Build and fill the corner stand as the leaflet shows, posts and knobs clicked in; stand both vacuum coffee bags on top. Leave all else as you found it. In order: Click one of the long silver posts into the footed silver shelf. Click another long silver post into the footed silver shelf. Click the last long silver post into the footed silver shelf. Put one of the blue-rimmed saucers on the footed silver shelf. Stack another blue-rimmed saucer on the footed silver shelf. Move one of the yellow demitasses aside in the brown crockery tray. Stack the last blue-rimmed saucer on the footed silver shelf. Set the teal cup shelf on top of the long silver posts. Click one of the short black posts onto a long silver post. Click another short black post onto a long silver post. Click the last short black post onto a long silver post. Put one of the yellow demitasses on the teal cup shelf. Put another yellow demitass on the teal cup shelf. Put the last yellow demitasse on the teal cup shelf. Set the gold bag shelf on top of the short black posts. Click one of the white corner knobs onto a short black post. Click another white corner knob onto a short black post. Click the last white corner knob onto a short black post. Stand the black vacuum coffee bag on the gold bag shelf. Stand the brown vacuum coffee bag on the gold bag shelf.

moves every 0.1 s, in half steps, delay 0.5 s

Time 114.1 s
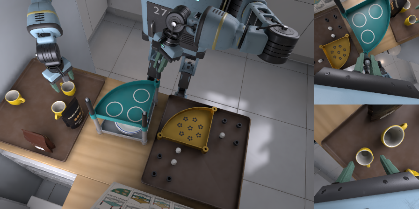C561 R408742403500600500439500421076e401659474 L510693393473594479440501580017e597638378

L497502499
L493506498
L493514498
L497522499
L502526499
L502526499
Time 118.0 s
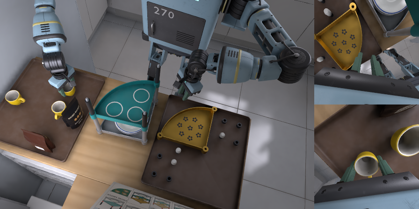C561 R408757404500600499448499415060e401666472 L539735385486599492453500588026e621664377

hold
hold
hold
R503480503502500499500
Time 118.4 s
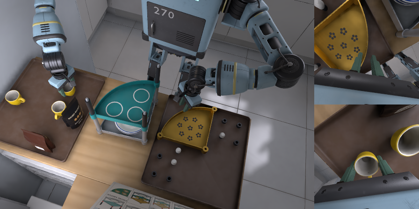C561 R408757404500600500448499415060e401666472 L542749381488599493455501589026e621671377

R508456504
R524436496500504500500
R545434490500508500500
R564428483500510500500
R573424478502512499500e513460478
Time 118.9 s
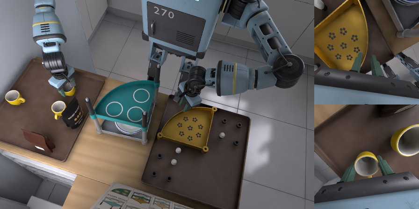C561 R408756404500600500448500415060e401666472 L542749381488599493455501589026e621671377

R578420476502512499500e518456472
R579420478500512500500e521458471
R578422480500512500500e523460470
R577422478500512500500e526458467
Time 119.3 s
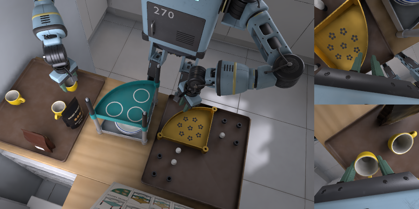C561 R415743403500600500445500417060e400661474 L541749381488599493455501589026e621671377

R578428476501512497500e531460461
R582430468501512497500
R584438457500514500500
R587454447500514500500
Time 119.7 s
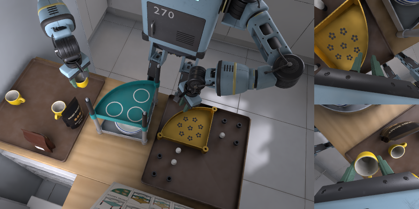C561 R432726398500600500437500422060e404652469 L541749380488599493455501589026e621671377

R586472437500514500500e568480429
R584486427500516500500e575488426
R582494421500516500500e582500426
R580500422500516500500e585510429
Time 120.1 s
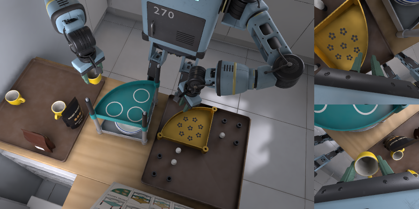C561 R449711393501600500430501428060e410643461 L541749381488599493455501589026e621671377

R579498420498514501500e593514434 Le498492501
R578500423498514501500e597520439
R568500435497512499500e589520453
R552502449499510498500e572520465
